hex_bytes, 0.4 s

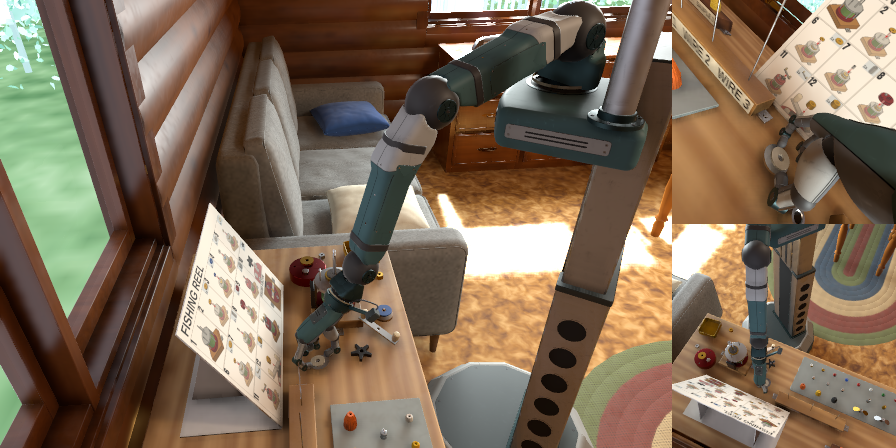R -53 840 753, 4 99 -9, -95 1 -32, 18, tips 12 23 106, 30 69 109, 7 45 63. Base. Camera 839, -1 54 84, 100 1 0

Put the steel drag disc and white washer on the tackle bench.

7FF8008108037FE7FAEFF8107958357E985B84480080D7F5800800800
